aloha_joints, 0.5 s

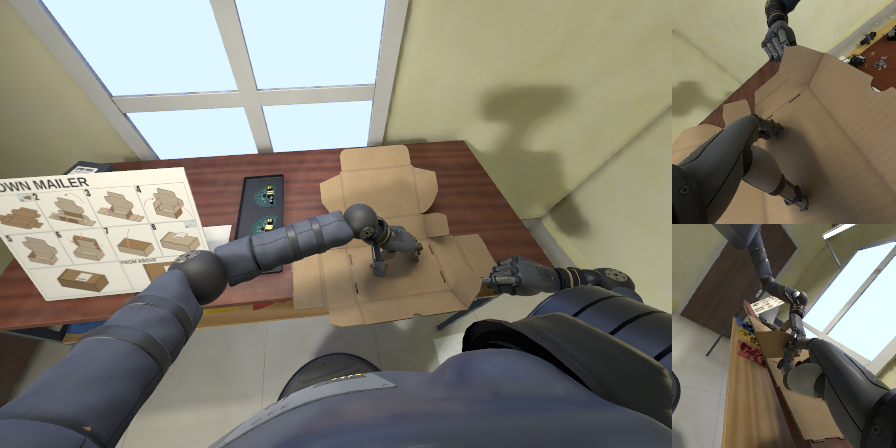R joints -39 35 45 86 124 -97 -103, 223 -445 839, 30 53 -79, 39 69 61, 0, tips 33 78 95, 29 108 122, 5 40 64, -10 37 58, -22 37 54. L joints 56 -7 -86 80 63 -53 -13, 354 -254 835, 1 -4 -100, 11 99 -4, 96, tips 15 12 123, 21 -106 124, 4 -106 126, -13 -107 122, -28 -104 102. Torso joints 706. Base. Head -16 54. Camera 117 -17 1408, 57 -16 -81, -28 -96 0
[0.984, -0.130, -1.507, 1.394, 1.104, -0.925, -0.228, 1.00, 0.015, 0.012, 0.123, 0.021, -0.106, 0.124, 0.004, -0.106, 0.126, -0.013, -0.107, 0.122, -0.028, -0.104, 0.102, -0.686, 0.612, 0.790, 1.492, 2.166, -1.690, -1.792, 0.00, 0.033, 0.078, 0.095, 0.029, 0.108, 0.122, 0.005, 0.040, 0.064, -0.010, 0.037, 0.058, -0.022, 0.037, 0.054, 0.706, 0.000, 0.000, 0.000, -0.281, 0.944]

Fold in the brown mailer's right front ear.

[0.976, -0.151, -1.524, 1.345, 1.114, -0.936, -0.243, 1.00, 0.015, 0.007, 0.125, 0.021, -0.106, 0.124, 0.003, -0.114, 0.125, -0.013, -0.107, 0.122, -0.028, -0.104, 0.102, -0.646, 0.662, 0.646, 1.644, 2.124, -1.692, -1.753, 0.00, 0.033, 0.078, 0.094, 0.029, 0.112, 0.121, 0.005, 0.040, 0.064, -0.010, 0.037, 0.059, -0.021, 0.038, 0.055, 0.704, 0.000, 0.000, 0.000, -0.280, 0.943]
